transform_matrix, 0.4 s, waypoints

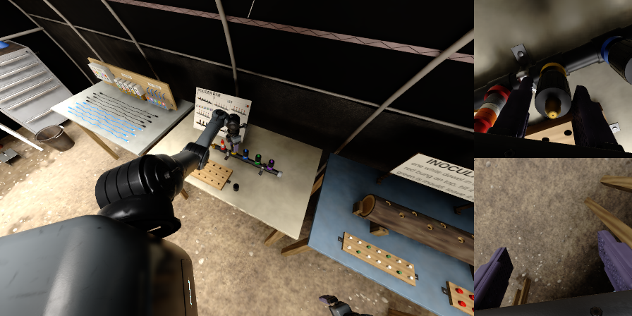R 469 -163 925, 0 0 -100, 0 100 0, 94. L 344 688 933, 0 0 -100, 20 -98 0, 44. Base. Head 73 55. Camera 181 69 1719, 16 55 -82, 96 -29 0
right matrix: -1.000 0.000 0.000 0.469 0.000 1.000 0.000 -0.163 0.000 0.000 -1.000 0.925; gripper: 0.094
left matrix: 0.981 0.197 0.001 0.344 0.197 -0.981 -0.001 0.688 0.001 0.001 -1.000 0.933; gripper: 0.044
base: 0.000 0.000 0.000
head: 1.282 0.958

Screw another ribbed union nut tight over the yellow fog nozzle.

left matrix: 0.803 0.596 0.001 0.345 0.596 -0.803 0.000 0.689 0.001 0.000 -1.000 0.933
